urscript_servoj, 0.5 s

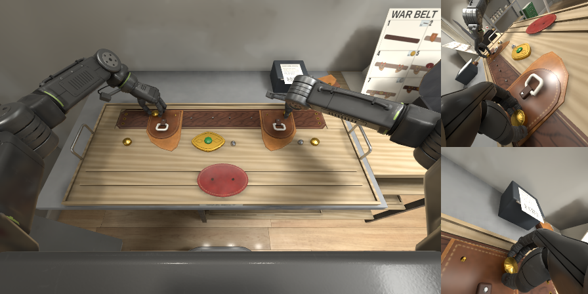R joints 70 45 -88 94 37 -73 87, 592 -239 31, 0 0 -100, 89 -45 0, 23, tips 12 21 104, 21 56 105, 5 57 105, -8 35 47, -18 35 42. L joints 70 36 -77 50 115 -75 -88, 592 231 31, 0 0 -100, 6 100 0, 23, tips 12 -21 105, 20 -57 106, 4 -56 105, -8 -35 47, -18 -34 43. Torso joints 796. Base. Head 0 58. Camera 125 -1 551, 53 0 -85, 0 -100 0
servoj([1.2203, 0.7920, -1.5430, 1.6480, 0.6419, -1.2711, 1.5172]) # right
rq_move(182) # right
set_thumb([0.012, 0.021, 0.104]) # right
set_index([0.021, 0.056, 0.105]) # right
set_middle([0.005, 0.057, 0.105]) # right
set_ring([-0.008, 0.035, 0.047]) # right
set_little([-0.018, 0.035, 0.042]) # right
servoj([1.2135, 0.6261, -1.3513, 0.8763, 2.0007, -1.3161, -1.5443]) # left
rq_move(183) # left
set_thumb([0.012, -0.021, 0.105]) # left
set_index([0.020, -0.057, 0.106]) # left
set_middle([0.004, -0.056, 0.105]) # left
set_ring([-0.008, -0.035, 0.047]) # left
set_little([-0.018, -0.034, 0.043]) # left
set_torso([0.796])
set_base([0.000, 0.000, 0.0000])
set_head([-0.0016, 1.0113])

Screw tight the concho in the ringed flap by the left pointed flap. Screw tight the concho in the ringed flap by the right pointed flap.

servoj([1.2742, 0.9017, -1.5978, 1.6194, 0.9090, -0.8530, 0.8478]) # right
rq_move(136) # right
set_thumb([0.013, 0.014, 0.105]) # right
set_index([0.021, 0.063, 0.105]) # right
set_middle([0.005, 0.064, 0.105]) # right
set_ring([-0.008, 0.034, 0.051]) # right
set_little([-0.018, 0.034, 0.045]) # right
servoj([1.1879, 0.8680, -1.4356, 1.3414, 1.7951, -0.8044, -0.7970]) # left
rq_move(132) # left
set_thumb([0.012, -0.014, 0.105]) # left
set_index([0.020, -0.065, 0.106]) # left
set_middle([0.004, -0.064, 0.105]) # left
set_ring([-0.008, -0.034, 0.051]) # left
set_little([-0.018, -0.033, 0.046]) # left
set_base([0.000, 0.000, -0.0003])
